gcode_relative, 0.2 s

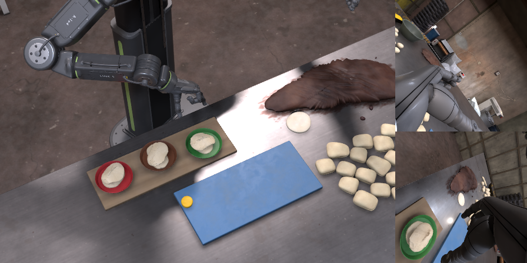R 337 -244 168, 43 -13 -89, 30 96 0, 48, tips 12 -2 105, 13 81 106, 5 37 62, -8 34 55, -18 33 50. L 515 165 424, 25 -96 10, -96 -24 10, 81, tips 13 10 103, 18 -89 104, 3 -89 105, -11 -90 102, -24 -88 86. Camera 1119 -1091 1693, -38 43 -82, 75 66 -1

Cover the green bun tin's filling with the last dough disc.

M2
